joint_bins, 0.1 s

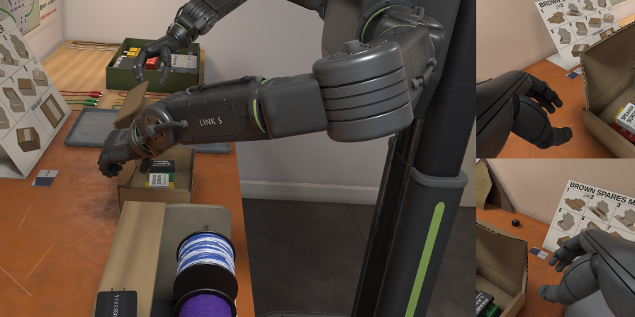R joints 107 68 -123 122 56 -24 77, 500 -167 202, 4 52 -85, 98 13 12, 28, tips 13 19 105, 18 60 106, 4 60 105, -11 60 102, -23 62 92. L joints 98 67 -119 112 93 -18 30, 501 185 154, -8 -50 -86, -95 30 -8, 29, tips 12 -19 104, 18 -60 105, 3 -60 105, -11 -60 102, -23 -62 91. Torso joints 699. Base. Camera 393 1015 563, -8 -90 -42, -99 5 9

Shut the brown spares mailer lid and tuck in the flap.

119 122 127 114 185 143 81 89 128 128 128 128 128 128 128 128 128 128 128 128 128 128 128 124 124 130 122 135 133 136 90 128 128 128 128 128 128 128 128 128 128 128 128 128 128 128 128 128 128 128
